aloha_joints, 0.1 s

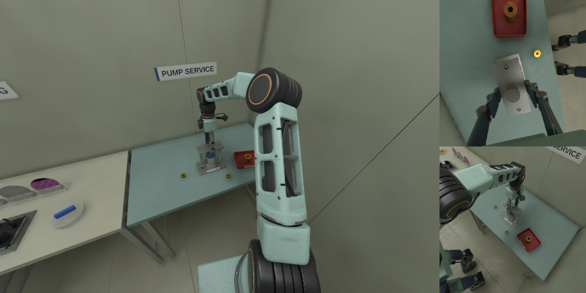R joints 16 44 36 78 -27 66 -78, 606 60 166, 0 0 -100, -98 -19 0, 61. Torso joints 397. Base. Camera 3 120 691, 74 -14 -66, -19 -98 0
[0.282, 0.771, 0.634, 1.369, -0.471, 1.156, -1.354, 0.44, 0.397, 0.000, 0.000, 0.000]

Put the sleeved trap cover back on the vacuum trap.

[0.284, 0.769, 0.634, 1.372, -0.471, 1.154, -1.356, 0.37, 0.397, 0.000, 0.000, 0.000]
